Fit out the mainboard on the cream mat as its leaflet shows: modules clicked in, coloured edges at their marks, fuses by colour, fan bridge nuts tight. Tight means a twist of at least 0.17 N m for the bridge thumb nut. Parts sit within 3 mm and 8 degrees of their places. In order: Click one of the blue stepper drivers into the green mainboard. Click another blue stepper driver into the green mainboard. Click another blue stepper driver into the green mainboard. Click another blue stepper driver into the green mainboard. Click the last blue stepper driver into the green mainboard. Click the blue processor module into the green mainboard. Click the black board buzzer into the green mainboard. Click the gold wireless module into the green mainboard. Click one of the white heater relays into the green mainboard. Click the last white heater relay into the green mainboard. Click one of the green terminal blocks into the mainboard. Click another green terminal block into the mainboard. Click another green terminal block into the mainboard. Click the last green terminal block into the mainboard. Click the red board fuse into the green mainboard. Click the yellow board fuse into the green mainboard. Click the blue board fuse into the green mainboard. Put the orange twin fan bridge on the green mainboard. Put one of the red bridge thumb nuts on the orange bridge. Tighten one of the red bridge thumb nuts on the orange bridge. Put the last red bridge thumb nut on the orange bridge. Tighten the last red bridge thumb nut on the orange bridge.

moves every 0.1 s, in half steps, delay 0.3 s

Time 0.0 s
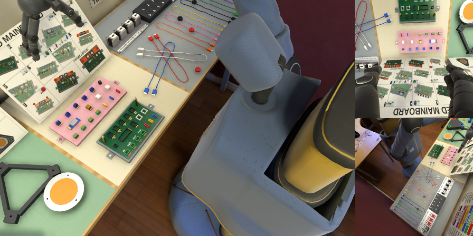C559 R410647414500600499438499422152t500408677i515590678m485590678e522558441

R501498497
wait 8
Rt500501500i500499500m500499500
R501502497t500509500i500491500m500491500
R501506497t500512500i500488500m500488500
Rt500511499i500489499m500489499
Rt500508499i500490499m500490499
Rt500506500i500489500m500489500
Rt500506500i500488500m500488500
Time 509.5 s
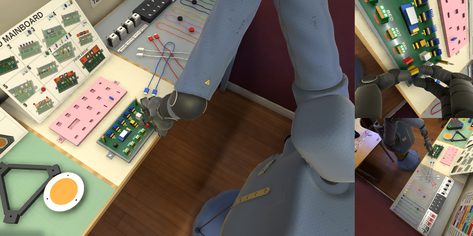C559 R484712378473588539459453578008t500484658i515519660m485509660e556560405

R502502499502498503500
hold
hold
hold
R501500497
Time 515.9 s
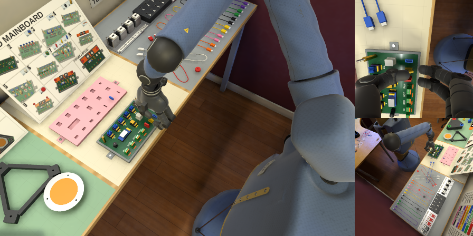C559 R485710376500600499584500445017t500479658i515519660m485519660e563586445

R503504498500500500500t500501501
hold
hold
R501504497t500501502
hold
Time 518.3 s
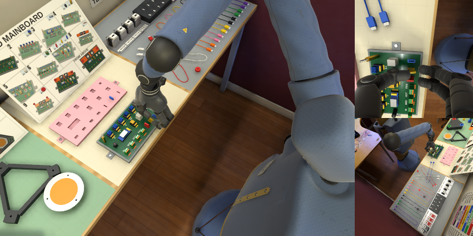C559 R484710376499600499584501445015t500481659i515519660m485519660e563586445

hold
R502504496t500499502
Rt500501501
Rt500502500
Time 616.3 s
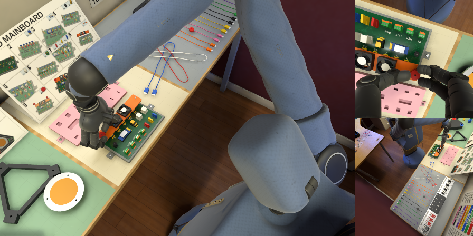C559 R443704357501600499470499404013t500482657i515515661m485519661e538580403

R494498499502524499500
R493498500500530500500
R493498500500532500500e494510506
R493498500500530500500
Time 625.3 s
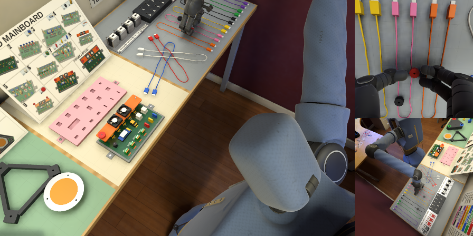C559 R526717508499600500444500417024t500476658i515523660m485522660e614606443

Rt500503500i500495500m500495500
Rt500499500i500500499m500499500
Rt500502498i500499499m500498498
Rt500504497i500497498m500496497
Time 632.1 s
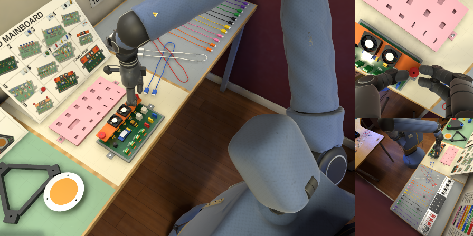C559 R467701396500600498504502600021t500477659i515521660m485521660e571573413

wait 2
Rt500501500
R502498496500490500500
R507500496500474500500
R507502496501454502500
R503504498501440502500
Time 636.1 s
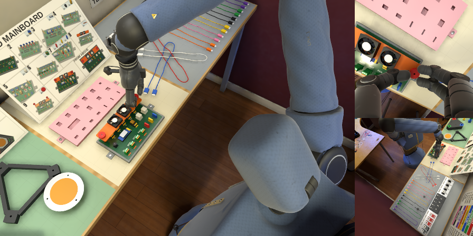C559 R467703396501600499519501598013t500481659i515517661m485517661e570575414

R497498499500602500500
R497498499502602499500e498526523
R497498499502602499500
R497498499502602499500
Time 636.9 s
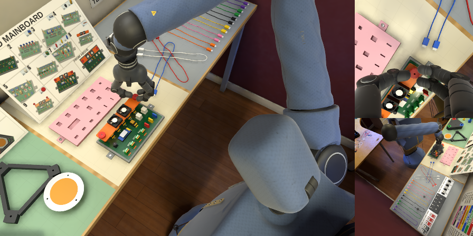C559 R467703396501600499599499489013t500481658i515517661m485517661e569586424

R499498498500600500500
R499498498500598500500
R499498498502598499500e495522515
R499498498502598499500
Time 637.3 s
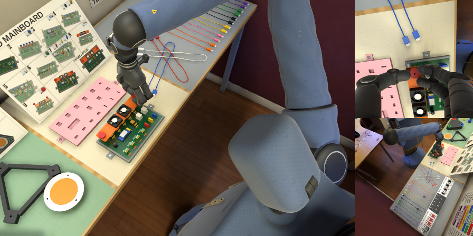C559 R467703397501600499565499424013t500481659i515517661m485517661e569590428

R499498498502598499500
R499498498500596500500e500522514
R499498498501596502500
R499498498501596502500e499516510
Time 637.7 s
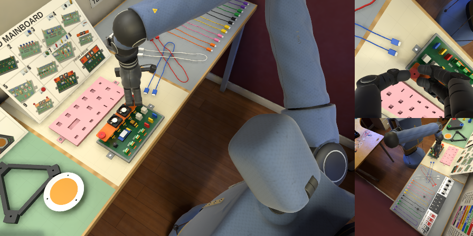C559 R467703397501600499498499400013t500481659i515517661m485517661e569595431

R499498498500592500500e500490493
R499498498500590500500e501486490
R499498498502594499500
R499498498500596500500e496520512
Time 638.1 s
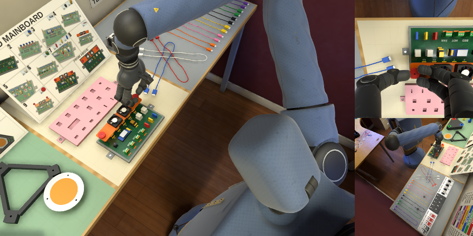C559 R468703397500600499434500425013t500481659i515517661m485517661e569599434

R497498499500594500500t500507496i500492495
R498498497501592502500e502494496
R498498497501584502500e507470481
R499498498500570500500e508456471
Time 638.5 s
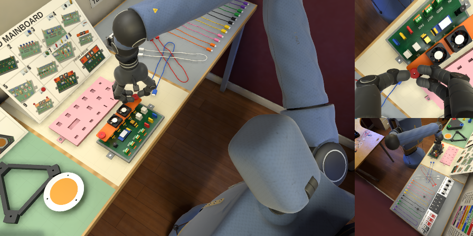C559 R468703396501600499401501484013t500481659i515517661m485516661e568598433

R499498498500550500500e506462475
R499498498500524500500
hold
hold
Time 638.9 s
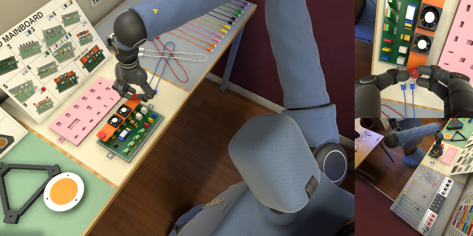C559 R468703396501600499410501543013t500480658i515516660m485516660e569593430

R501500497501478502500t500504498i500496498m500496498
R501500497501454502500t500501500i500499500m500499500e503492493
R501500497500428500500t500499500i500501500m500501500
R501500497500410500500t500497500i500503500m500503500e500482486
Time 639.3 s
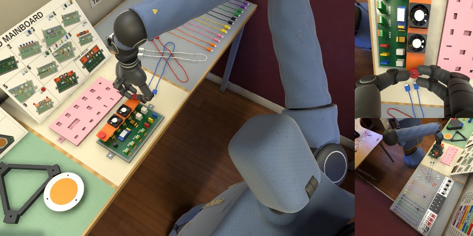C559 R468703396501600498415502553013t500480658i515516660m485516660e569591428

R501500497500400500500t500495500i500505500m500505500
R499498498500398500500i500504500e503478482
R500498500500400500500t500499500i500503500m500503500
R500496500500400500500e503478482
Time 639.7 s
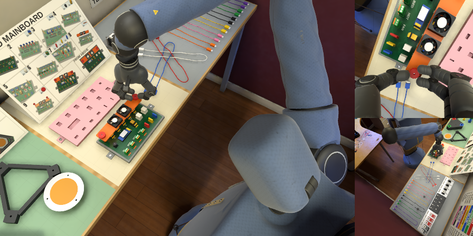C559 R468703396501600499400501508015t500479658i515517660m485517660e570588426

R500498500500400500500
R499498498500400500500e499476479
R498498497500400500500
R498496497500400500500e500476477
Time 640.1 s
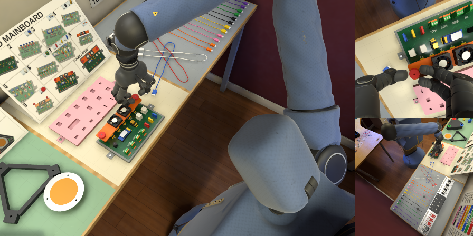C559 R468703397501600499421500439022t500476658i515521660m485521660e570583422

R499498498498400501500
R499498498498398501500e500478477
R499498498500400500500
R498498497500400500500e495476473
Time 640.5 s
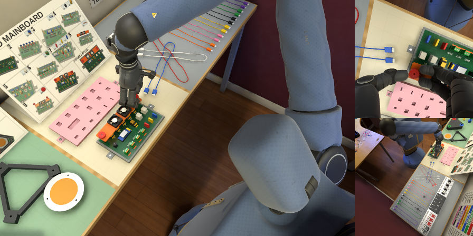C559 R467703397501600499483499401022t500476658i515522660m485521660e570577417

R498498497500400500500
R499498498501400502500e497476473
R501498497499400503500
R500496496498400501500e496478472
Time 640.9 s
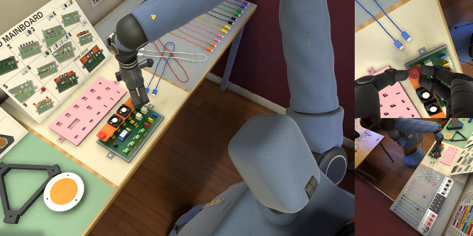C559 R467703397501600499554498416022t500476658i515522660m485521660e569572411

R500498496500400500500
R497496495500400500500e493478467
R500498496500400500500
R501498497500400500500e493478467
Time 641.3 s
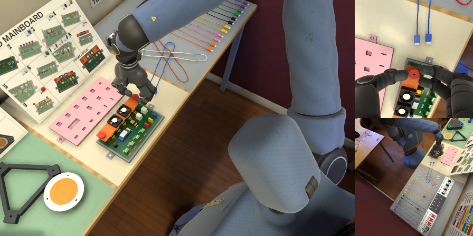C559 R467703397501600499597499474022t500476658i515522660m485521660e569567405

R501498497498400501500
R501498497498400501500e493478467
R501498497500398500500
R501496497500396500500
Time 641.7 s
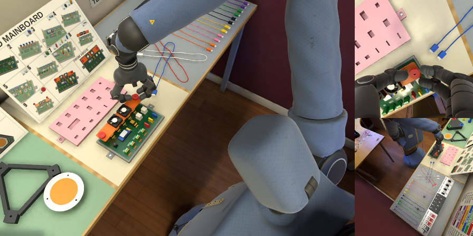C559 R467703396501600499589500546022t500476658i515522660m485521660e567562397

R502498496498396501500e489482464
R502498499498396501500t500502500i500499499m500499499
R502498499500408500500t500506500i500494499m500495499e495494484
R501498497500426500500i500495500m500495500e504510518
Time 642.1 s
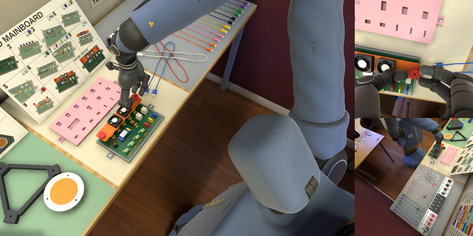C559 R467703396501600499533500594022t500476658i515522660m485521660e565557389

R501498497500468500500t500504500i500495500m500495500e515528554
R499498498500518500500t500498500i500499500m500499500e517542579
R499500498500560500500t500503498i500496498m500497498e517562603
R499498498502586499500t500508495i500493496m500494496e512560591
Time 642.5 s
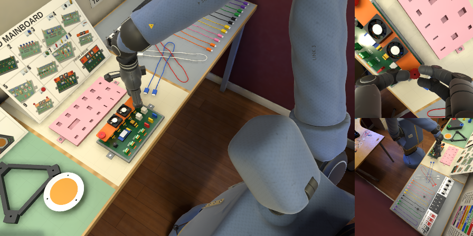C559 R467703396501600499467501595015t500481659i515518660m485518660e565555385

R499498498502598499500m500494496
R498498497502604499500t500510495i500492496m500493496
R498498497500604500500m500492496
R499498498500602500500t500510495i500491496e500526531
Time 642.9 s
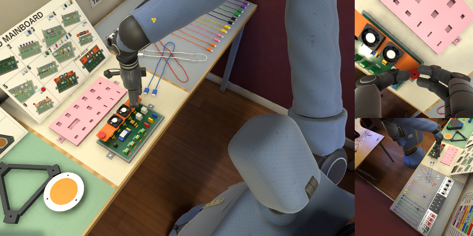C559 R467703396500600499500501600014t500481658i515517660m485517660e569566403

R499498498502602499500i500490495m500491496
R499498498502602499500
R499498498500602500500t500511494m500490495e499528529
R500498500500602500500
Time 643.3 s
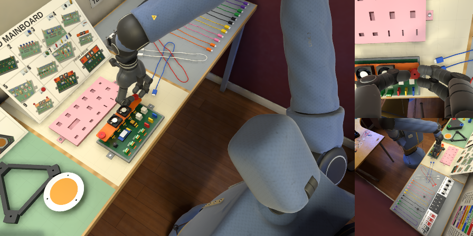C559 R467703396500600498569501572013t500481658i515517660m485517660e570572411

R499498498502602499500t500512493i500489494
R502498499502602499500
R501498497502602499500e500526523
R501498497500600500500
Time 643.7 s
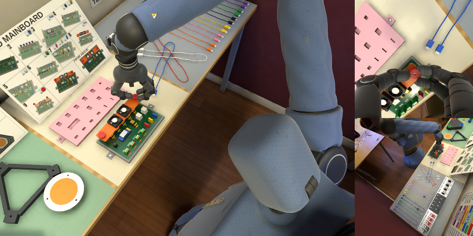C559 R467703396500600499600500506013t500481658i515517660m485517660e570577417

R501496497500594500500e499524522
R501498497500592500500e499510510
R501498497502592499500e499506506
R501496497502596499500
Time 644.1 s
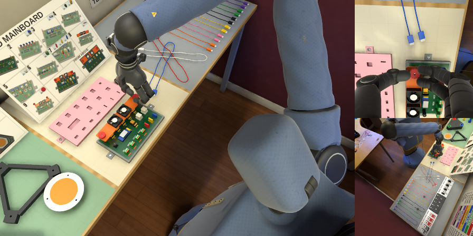C559 R467703397501600499577499436013t500481658i515517660m485517660e570583422

R501496497500598500500e500524519
R501496497500598500500
R501496497502598499500
R500496496502598499500e496522517
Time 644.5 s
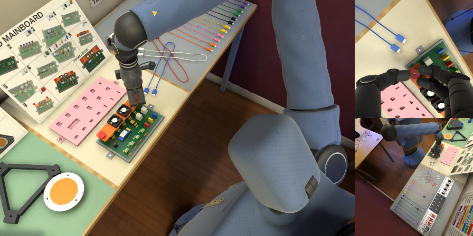C559 R467703397501600499519499402013t500481658i515517661m485517660e570585424

R500496496500596500500
R500496496500596500500e499522517
R498496497500598500500
R498496497502598499500e497520514
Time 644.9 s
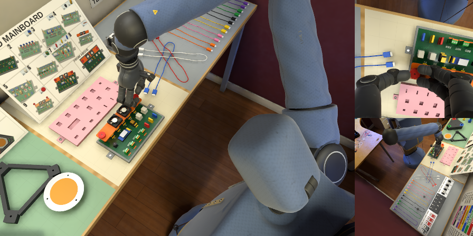C559 R468703397501600499449500414013t500481658i515517661m485517660e570590428

R498496497502598499500
R498496497500598500500e497520514
R498496497500598500500
R498496497500594500500e498514508
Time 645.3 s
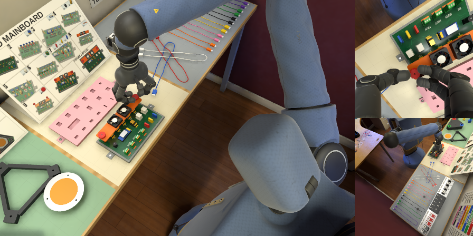C559 R468703396501600499405500468013t500481658i515517661m485517660e569594431

R498496497500580500500e502488492
R498496497500560500500e505466478
R499496498502532499500
hold
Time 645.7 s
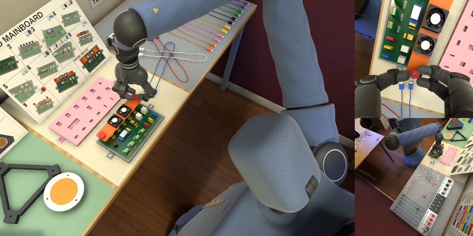C559 R468703396501600499407501538013t500481658i515517661m485517660e569598433

hold
R499496498501496502500t500510494i500490494m500491495
R497496499501476502500t500505498i500495498m500496498
R497496499500450500500t500499500i500501500m500501500e504488491
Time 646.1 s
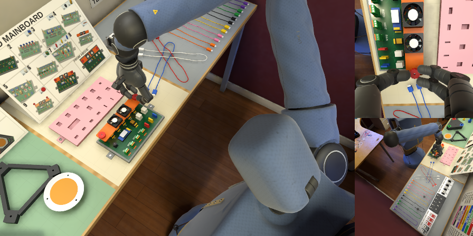C559 R468703396501600499421502562013t500481658i515517661m485517660e569593430

R497496499500426500500t500498500i500502500m500502500
R499496498500410500500t500497500i500504500m500504500e503482486
R500498500500402500500t500496500i500505500m500505500
R500498500500400500500t500498500e502478485
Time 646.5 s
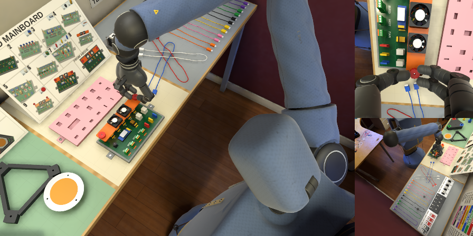C559 R468703396501600499412501547013t500481658i515517661m485517660e570592429

R502498499500402500500t500499500m500502500
R501496497500402500500e501478483
R499498498500402500500
R497498499500402500500e500480481
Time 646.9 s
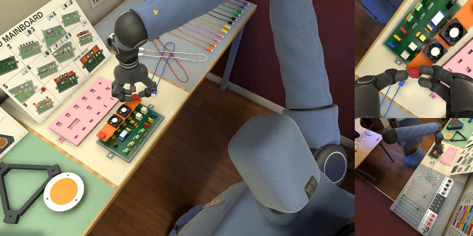C559 R468703397500600499402500481022t500477658i515521661m485521660e570588426

R499498498500402500500
R499496498500402500500e499478479
R499498498500404500500
R498498497500402500500e498476478
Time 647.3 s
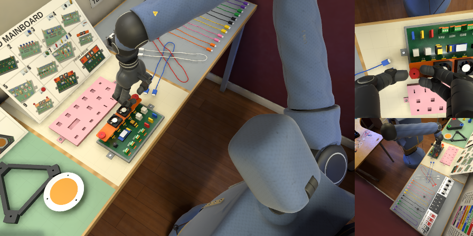C559 R467703397500600499439499421023t500477658i515522661m485522660e570583422

R498500497500400500500
R499498498500398500500e499476475
R499498498500398500500
R500496496500398500500e497476473
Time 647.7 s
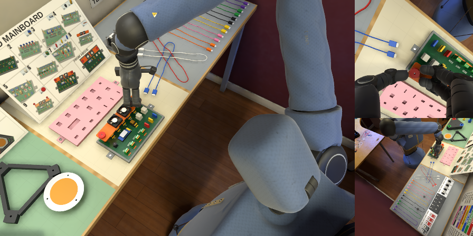C559 R467703397501600499507499400023t500477658i515522661m485522660e570578417

R500496496498398501500
R501498497498398501500e496476472
R499498498500398500500
R498498497500398500500
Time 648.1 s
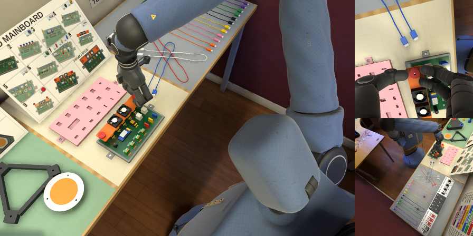C559 R467703397501600499573499432023t500477658i515522661m485522660e569572411

R500498496500398500500e495480470
R500498496498398501500
R500496496499398503500e496476467
R501496497499398503500
